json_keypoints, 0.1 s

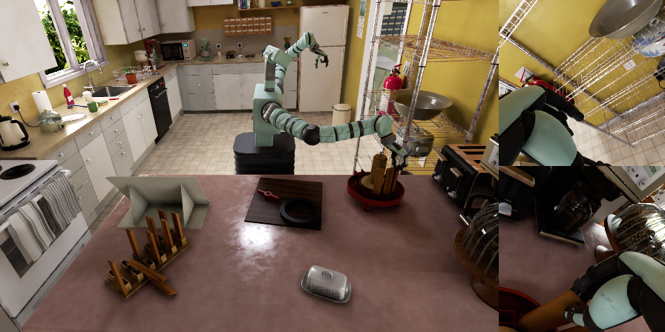R 570 -573 210, 2 -2 -100, 69 -73 3, 6, tips 12 30 104, 20 48 105, 6 49 105. L 359 350 457, 0 0 -100, -96 -29 0, 39, tips 13 -4 105, 13 -75 105, 5 -36 62. Base. Camera 42 -1715 879, -9 86 -50, 100 7 -5
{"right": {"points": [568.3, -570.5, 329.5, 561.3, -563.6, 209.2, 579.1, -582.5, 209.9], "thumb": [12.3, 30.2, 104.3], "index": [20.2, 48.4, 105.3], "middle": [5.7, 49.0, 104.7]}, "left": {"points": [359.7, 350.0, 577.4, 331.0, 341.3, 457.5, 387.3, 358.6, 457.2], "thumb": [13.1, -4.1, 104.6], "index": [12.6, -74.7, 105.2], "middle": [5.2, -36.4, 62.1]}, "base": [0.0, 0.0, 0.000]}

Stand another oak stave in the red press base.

{"right": {"points": [567.5, -570.4, 330.7, 560.2, -563.3, 210.4, 578.5, -582.6, 211.1], "thumb": [12.3, 29.4, 104.2], "index": [20.2, 49.4, 105.3], "middle": [5.7, 50.0, 104.7]}, "left": {"points": [359.6, 350.1, 577.4, 330.8, 341.4, 457.6, 387.1, 358.7, 457.3], "thumb": [13.1, -4.2, 104.6], "index": [12.7, -75.1, 105.2], "middle": [5.2, -36.6, 61.9]}, "base": [0.1, 0.0, 0.000]}
